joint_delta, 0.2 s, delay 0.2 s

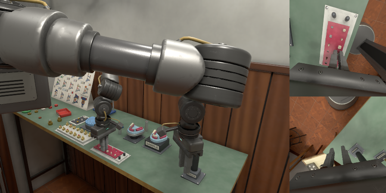R joints 81 36 -103 97 -72 -9 159, 503 -268 138, 0 1 -100, 15 99 1, 23. L joints 74 9 -126 109 -57 -27 -56, 340 112 27, 0 1 -100, -89 -45 0, 7. Torso joints 919. Base. Camera 115 -726 587, 43 84 -34, 89 -45 2

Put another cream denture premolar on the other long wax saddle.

L541506521550466521562493 B500500500
